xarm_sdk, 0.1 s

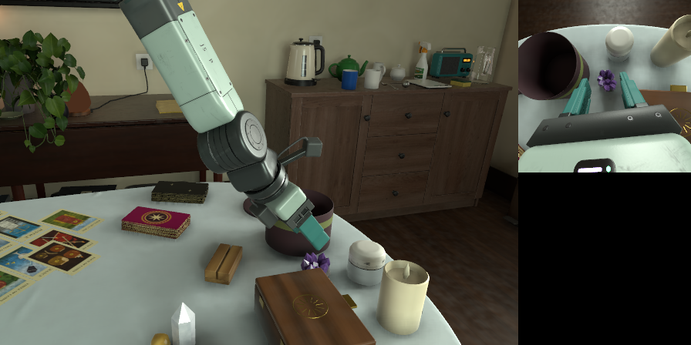R 643 36 96, 62 12 -77, 21 -98 1, 52. Camera 371 -524 446, 29 88 -37, 95 -30 3
arm.set_servo_cartesian([643.2, 35.8, 95.5, 178.9, -39.2, 12.8])
arm.set_gripper_position(471)

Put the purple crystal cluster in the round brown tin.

arm.set_servo_cartesian([648.1, 37.0, 70.1, 178.2, -38.4, 11.0])
arm.set_gripper_position(550)
